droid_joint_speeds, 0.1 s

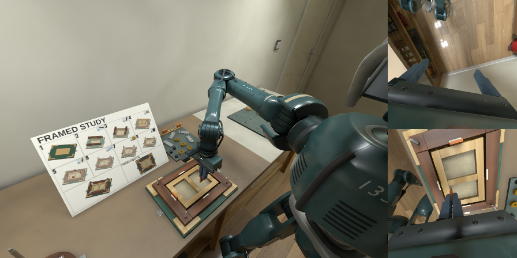R joints 106 70 -118 137 -95 78 37, 304 -254 909, 0 -1 -100, 50 -87 0, 4. L joints -19 123 29 124 119 -78 44, 349 290 1056, 0 0 -100, 0 100 0, 110. Torso joints 383. Base. Camera 466 165 1432, -21 -79 -57, -98 21 6

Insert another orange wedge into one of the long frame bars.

[-0.19, -0.38, -0.09, -0.03, -0.21, -0.21, 0.38, 1.00, -0.01, -0.01, -0.01, 0.01, -0.02, 0.02, 0.01, 0.00, 0.009, 0.000, 0.000, 0.00]
